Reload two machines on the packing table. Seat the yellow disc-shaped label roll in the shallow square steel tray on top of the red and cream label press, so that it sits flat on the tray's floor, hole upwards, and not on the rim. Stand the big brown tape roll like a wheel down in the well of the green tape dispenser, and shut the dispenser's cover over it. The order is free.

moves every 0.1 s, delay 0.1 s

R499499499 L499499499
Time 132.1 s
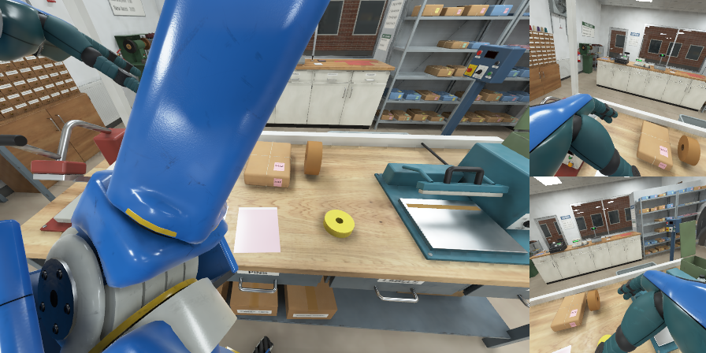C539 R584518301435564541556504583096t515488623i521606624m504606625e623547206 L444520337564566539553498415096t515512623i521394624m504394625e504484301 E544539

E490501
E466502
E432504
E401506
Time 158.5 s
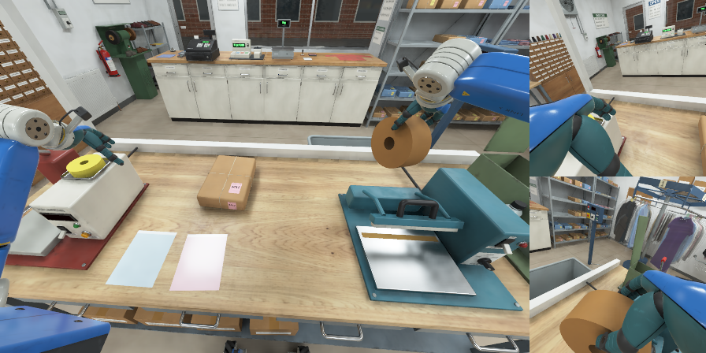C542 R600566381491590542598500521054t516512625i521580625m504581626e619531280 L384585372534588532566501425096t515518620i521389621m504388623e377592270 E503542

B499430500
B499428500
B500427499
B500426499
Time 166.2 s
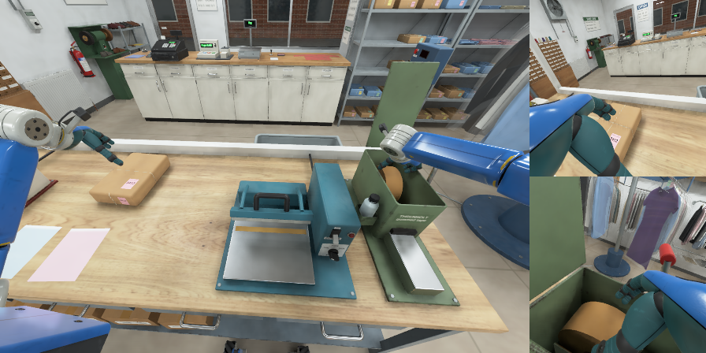C542 R617612391502590543600500495079t515500624i521594625m504594625e612552293 L383585372534588532566501425096t515518620i521389621m504388623e376592270 E503542

R497451504500494496500m500500501
R495452508500489493500
R493455511500485490500
R493458512500483489500
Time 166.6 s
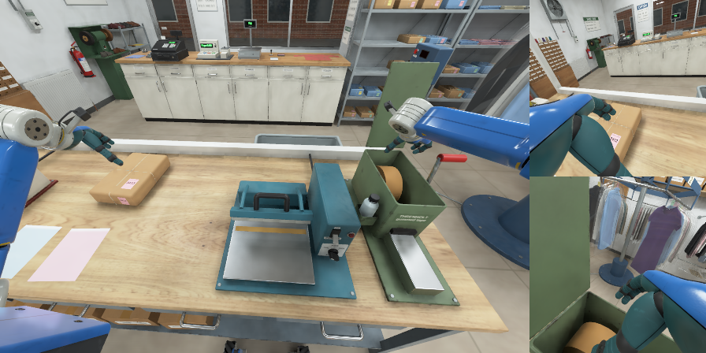C542 R615591394504590543599491509079t515500624i521593625m504594626e613542291 L383585372534588532566501425096t515518620i521389621m504388623e376592271 E503542

R493460512500483489500
R493461512500483490500
R493461511501483490500
R493461511501483489500
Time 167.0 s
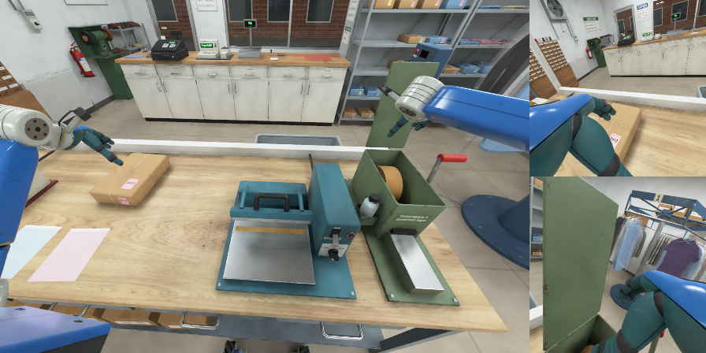C542 R612575400507589544592476532079t515500624i521593625m504594626e613537290 L383585372534588532566501425096t515518620i521389621m504388623e376592271 E503542

R493461511501483489500e497485499
R493461512500484489500
R493461512500484489500
R493461512501483490500
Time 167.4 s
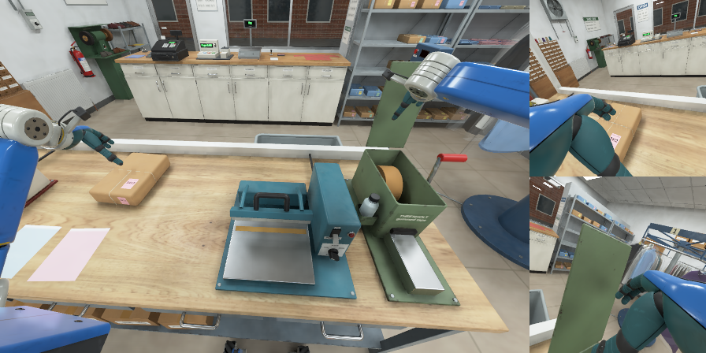C542 R609560405511588546577463552079t515500624i521593625m504594626e612531289 L383585372534588532566501425096t515518620i521389621m504388623e376592271 E503542

R493461511501483490500
R494461511501483489500
R493461511501483489500
R493461511500483490500
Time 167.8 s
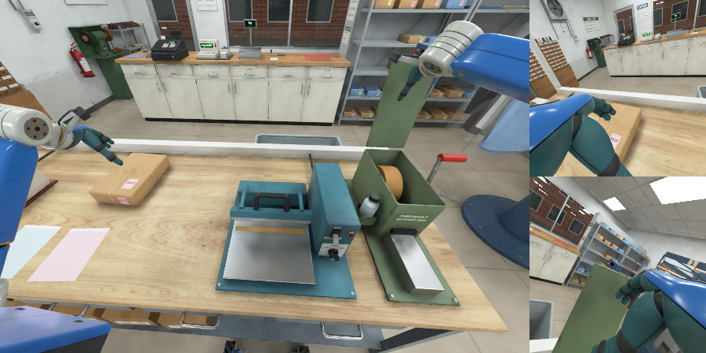C542 R607546410512586549559453566079t515500624i521593625m504594626e611528289 L383585372534588532566501425096t515518620i521389621m504388623e376592271 E503542

R494466517500485491500
R496474526501487492500
R498488534501491494500
R500501537
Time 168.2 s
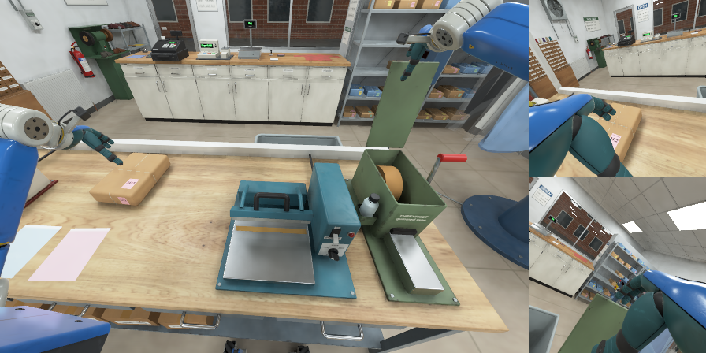C541 R605534419512585552538448576079t515500624i521593625m504594626e606525293 L383584372534588532566501425096t515518620i521389621m504388623e376592271 E503542

R501514530
R501522515
R502524502
R502522494
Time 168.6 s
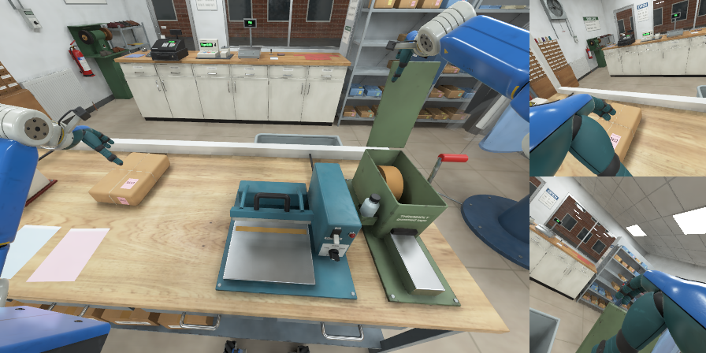C542 R605542429513584552536447577079t515500624i521593625m504594626e598530302 L383585372534588532566501425096t515518620i521389621m504388623e376592270 E503542

R502515493
R502507496
hold
R500500499
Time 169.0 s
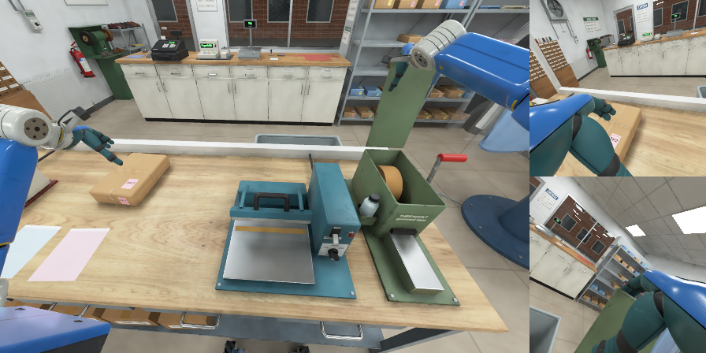C542 R605546428513584553536447576079t515500624i521593625m504594626e599531301 L383584372534588532566501425096t515518620i521389621m504388623e375592271 E503542

hold
hold
hold
hold
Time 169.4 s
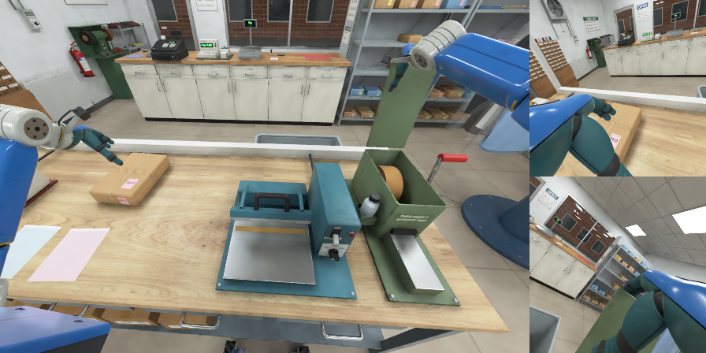C542 R605546428513584553536447577079t515500624i521593625m504594626e600531301 L383585372534588532566501425096t515518620i521389621m504388623e376592271 E503542

hold
R502499499
hold
hold
hold
